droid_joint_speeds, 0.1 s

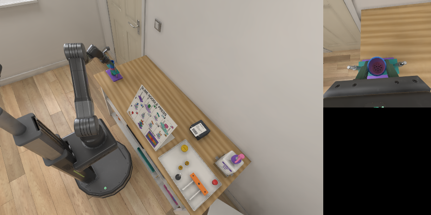R joints -65 59 66 -45 49 -86, 503 556 917, 58 -1 -81, -2 -100 0, 44. Torso joints 462. Base. Camera 73 -548 1928, 42 38 -83, 78 -61 11

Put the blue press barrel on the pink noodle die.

[0.00, 0.02, 0.00, -0.02, -0.02, 0.02, 0.68, 0.000, 0.000, 0.000, 0.00]
